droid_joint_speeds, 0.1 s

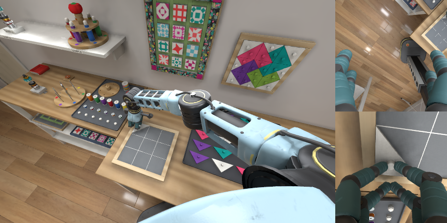R joints 69 -3 -99 34 -92 62 70, 567 -9 44, 4 12 -99, -85 53 3, 8, tips 19 -12 131, 19 12 131, -19 5 130, -19 -7 130. L joints 149 46 -131 65 -58 111 -79, 472 392 552, 0 0 -100, 0 -100 0, 112, tips 19 66 131, 19 -66 131, -19 -66 131, -19 66 131. Torso joints 814. Base. Head -21 52. Camera 125 -25 687, 57 -22 -79, -36 -93 0

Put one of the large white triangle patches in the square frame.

[0.00, -0.05, 0.02, -0.10, 0.02, 0.01, -0.06, 0.92, 0.000, -0.026, 0.006, 0.000, 0.038, 0.007, 0.000, 0.033, 0.006, 0.000, -0.031, 0.005, 0.00, 0.00, 0.00, 0.00, 0.00, 0.00, 0.00, 0.00, 0.000, 0.000, 0.000, 0.000, 0.000, 0.000, 0.000, 0.000, 0.000, 0.000, 0.000, 0.000, 0.000, 0.000, 0.000, 0.00, 0.00, 0.00]
